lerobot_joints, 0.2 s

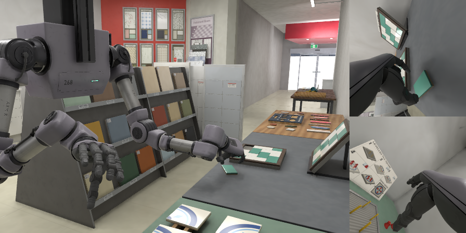R joints 0 20 126 147 55 -155, 547 -352 225, 57 -56 -61, 69 -8 72, 96, tips 15 -12 123, 26 105 124, 5 106 125, -16 106 122, -40 102 103. L joints 22 -1 67 -58 -81 34, 520 413 57, -38 54 -75, -75 -66 -10, 40, tips 16 -9 124, 24 -84 126, 5 -44 74, -11 -40 66, -27 -38 59. Torso joints 520. Base. Camera 946 -717 467, -53 83 -18, 84 54 1
{"right_j1.pos": 0.0, "right_j2.pos": 20.3, "right_j3.pos": 126.1, "right_j4.pos": 147.2, "right_j5.pos": 55.3, "right_j6.pos": -155.0, "right_grip.pos": 100, "right_thumb_x.pos": 15.0, "right_thumb_y.pos": -12.1, "right_thumb_z.pos": 123.1, "right_index_x.pos": 25.9, "right_index_y.pos": 105.4, "right_index_z.pos": 124.4, "right_middle_x.pos": 5.0, "right_middle_y.pos": 106.3, "right_middle_z.pos": 125.3, "right_ring_x.pos": -16.1, "right_ring_y.pos": 106.2, "right_ring_z.pos": 121.7, "right_little_x.pos": -39.7, "right_little_y.pos": 102.0, "right_little_z.pos": 103.2, "left_j1.pos": 22.1, "left_j2.pos": -1.1, "left_j3.pos": 67.2, "left_j4.pos": -57.7, "left_j5.pos": -81.3, "left_j6.pos": 34.4, "left_grip.pos": 42, "left_thumb_x.pos": 15.5, "left_thumb_y.pos": -8.5, "left_thumb_z.pos": 124.5, "left_index_x.pos": 23.9, "left_index_y.pos": -84.1, "left_index_z.pos": 126.0, "left_middle_x.pos": 5.0, "left_middle_y.pos": -43.8, "left_middle_z.pos": 73.8, "left_ring_x.pos": -11.3, "left_ring_y.pos": -40.1, "left_ring_z.pos": 65.9, "left_little_x.pos": -27.1, "left_little_y.pos": -37.9, "left_little_z.pos": 59.4, "t1.pos": 520.4, "forward.pos": 0.0, "left.pos": 0.0, "turn_left.pos": 0.0}

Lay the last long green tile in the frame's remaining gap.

{"right_j1.pos": 0.0, "right_j2.pos": 20.3, "right_j3.pos": 126.1, "right_j4.pos": 147.2, "right_j5.pos": 55.3, "right_j6.pos": -155.0, "right_grip.pos": 100, "right_thumb_x.pos": 15.0, "right_thumb_y.pos": -12.0, "right_thumb_z.pos": 123.1, "right_index_x.pos": 25.9, "right_index_y.pos": 105.4, "right_index_z.pos": 124.4, "right_middle_x.pos": 5.0, "right_middle_y.pos": 106.3, "right_middle_z.pos": 125.3, "right_ring_x.pos": -16.1, "right_ring_y.pos": 106.2, "right_ring_z.pos": 121.8, "right_little_x.pos": -39.7, "right_little_y.pos": 102.0, "right_little_z.pos": 103.2, "left_j1.pos": 20.6, "left_j2.pos": 0.3, "left_j3.pos": 64.9, "left_j4.pos": -57.2, "left_j5.pos": -78.7, "left_j6.pos": 37.5, "left_grip.pos": 40, "left_thumb_x.pos": 15.5, "left_thumb_y.pos": -10.1, "left_thumb_z.pos": 124.5, "left_index_x.pos": 23.9, "left_index_y.pos": -81.6, "left_index_z.pos": 126.0, "left_middle_x.pos": 5.0, "left_middle_y.pos": -43.8, "left_middle_z.pos": 73.9, "left_ring_x.pos": -11.4, "left_ring_y.pos": -40.1, "left_ring_z.pos": 66.0, "left_little_x.pos": -27.2, "left_little_y.pos": -37.9, "left_little_z.pos": 59.5, "t1.pos": 520.4, "forward.pos": 0.0, "left.pos": 0.0, "turn_left.pos": 0.0}
